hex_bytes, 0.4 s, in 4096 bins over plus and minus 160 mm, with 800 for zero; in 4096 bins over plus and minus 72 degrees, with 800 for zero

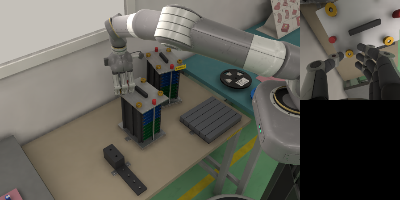R -112 789 988, 1 100 -3, 29 -3 -96, 34, tips 0 -30 176, 30 27 178, 0 28 178, -30 27 178. Base. Camera 1826, 1 66 75, 100 -1 0

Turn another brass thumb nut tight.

8148236ED80381256CC66800800800800800800800800800800800800800800800
